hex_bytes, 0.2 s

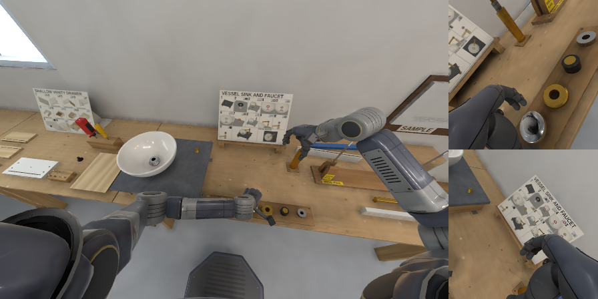R 266 437 376, 0 100 0, -36 0 93, 70, tips 15 4 125, 23 89 126, 6 89 125, -10 40 66, -21 39 60. L 137 727 269, -1 100 0, -55 -1 -83, 69, tips 15 -5 124, 24 -89 126, 6 -89 125, -10 -40 66, -22 -39 60. Base. Camera 1540, 0 76 65, 100 0 0

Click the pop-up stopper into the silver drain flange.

80080080080080080045E8008008008008008008008008008008008008008008007FF8008AA800800800463800800800800800800800800800800800800800800800800800800
